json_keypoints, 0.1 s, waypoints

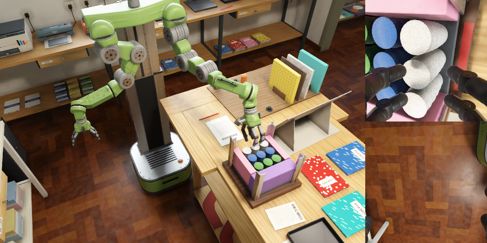R 129 -474 806, 2 -13 -99, 0 99 -13, 126, tips 18 -74 147, 18 74 147, -18 74 147, -18 -74 147. L 745 310 1032, 37 -1 -93, -93 -5 -37, 44, tips 19 30 147, 18 -30 147, -18 -29 146, -18 30 147. Base. Camera 1455 -315 2070, -67 25 -70, 40 92 -6
{"right": {"points": [125.8, -457.4, 924.5, 128.6, -546.0, 815.5, 128.6, -401.2, 795.8], "thumb": [18.4, -73.9, 146.7], "index": [18.4, 73.7, 146.7], "middle": [-18.4, 73.7, 146.7], "ring": [-18.4, -73.7, 146.7]}, "left": {"points": [700.0, 310.7, 1143.3, 715.2, 308.3, 1020.0, 774.6, 311.3, 1043.9], "thumb": [18.9, 30.0, 146.6], "index": [18.4, -30.1, 147.0], "middle": [-18.4, -29.2, 146.5], "ring": [-18.4, 29.9, 147.0]}, "base": [0.0, 0.0, 0.000]}

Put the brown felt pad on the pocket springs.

{"right": {"points": [125.4, -456.9, 924.9, 128.3, -545.5, 815.9, 128.2, -400.7, 796.2], "thumb": [18.4, -73.8, 146.7], "index": [18.4, 73.6, 146.7], "middle": [-18.4, 73.6, 146.7], "ring": [-18.4, -73.6, 146.7]}, "left": {"points": [657.3, 336.4, 1141.1, 680.7, 322.4, 1019.9, 738.3, 331.1, 1047.1], "thumb": [18.9, 29.2, 146.5], "index": [18.4, -30.4, 146.9], "middle": [-18.4, -29.6, 147.2], "ring": [-18.4, 30.2, 146.9]}, "base": [-0.1, 0.4, 0.000]}
